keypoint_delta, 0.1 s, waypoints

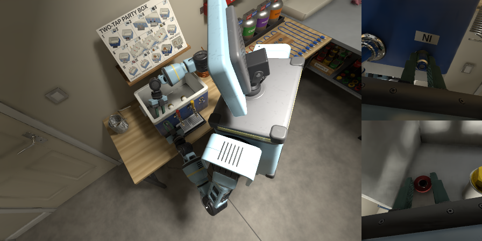R -277 913 530, 0 81 -59, 73 40 55, 32. L -240 919 470, -56 2 83, -83 -1 -56, 20. Base. Camera 1079, -14 87 46, 99 16 0

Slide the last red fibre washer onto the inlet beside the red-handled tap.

R501500500521513518475487482 L500500501517500512484500489 B500500500
